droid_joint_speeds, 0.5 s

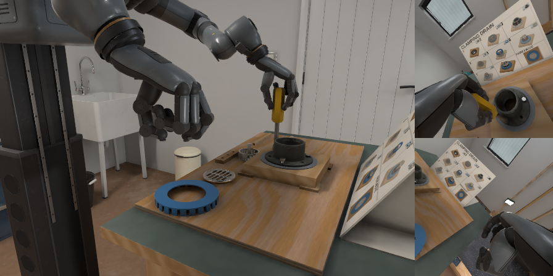R joints 80 86 -99 123 -131 41 -112, 482 -203 204, 1 0 -100, 99 16 1, 9, tips 17 29 107, 25 64 109, 6 44 75, -13 40 67. L joints 22 74 -50 125 24 -66 80, 530 270 191, 1 0 -100, -97 -24 -1, 20, tips 18 -29 123, 25 -64 124, 6 -67 124, -13 -40 65. Torso joints 858. Base. Camera 690 -535 319, -41 87 -27, 91 42 0

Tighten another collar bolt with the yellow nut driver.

[0.00, 0.00, 0.00, 0.00, 0.00, 0.00, 0.00, 0.91, 0.000, 0.000, 0.000, 0.000, 0.000, 0.000, 0.000, 0.000, 0.000, 0.000, 0.000, 0.000, 0.45, 0.42, -0.39, -0.14, 1.41, 1.10, -2.13, 0.96, 0.002, -0.017, -0.010, 0.000, 0.013, -0.005, 0.000, 0.014, -0.006, 0.000, 0.000, -0.009, 0.001, 0.000, 0.000, 0.000]
